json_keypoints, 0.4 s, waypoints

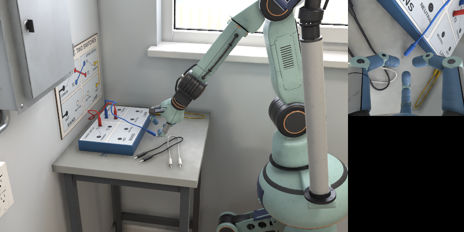R 417 -15 854, 50 -31 -81, 10 -91 41, 26, tips 0 -21 133, 18 11 133, -18 11 133. Base. Camera 167 1156 1465, 15 -89 -43, -99 -17 1
{"arm": {"points": [357.5, 22.0, 951.6, 415.1, 6.2, 845.0, 419.8, -35.8, 863.8], "thumb": [0.0, -21.4, 132.5], "index": [18.2, 10.7, 132.8], "middle": [-18.0, 10.8, 132.8]}, "base": [0.0, 0.0, 0.000]}

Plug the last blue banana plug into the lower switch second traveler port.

{"arm": {"points": [391.2, 3.8, 923.4, 450.8, -12.1, 817.9, 456.2, -53.9, 837.5], "thumb": [0.0, -21.3, 132.6], "index": [18.4, 10.9, 133.0], "middle": [-17.6, 10.5, 132.5]}}
